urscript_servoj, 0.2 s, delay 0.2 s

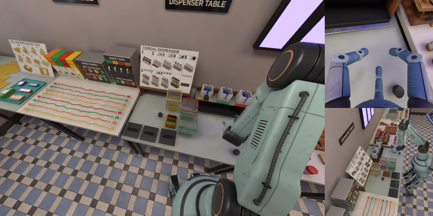R joints 30 36 145 15 -50 108, 324 -278 49, 45 -54 -72, -83 -54 -12, 56, tips 0 -36 147, 31 18 147, -31 18 147. Torso joints 280. Base. Camera 45 205 721, 58 -4 -81, -7 -100 0
servoj([0.5272, 0.6249, 2.5236, 0.2549, -0.8675, 1.8771])
rq_move(155)
set_thumb([0.000, -0.036, 0.147])
set_index([0.031, 0.018, 0.147])
set_middle([-0.031, 0.018, 0.147])
set_torso([0.280])
set_base([0.000, 0.000, 0.0000])

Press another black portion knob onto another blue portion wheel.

servoj([0.6894, 0.5368, 2.4416, 0.3336, -0.3018, 1.7467])
rq_move(154)
set_index([0.032, 0.018, 0.146])
set_middle([-0.032, 0.018, 0.146])
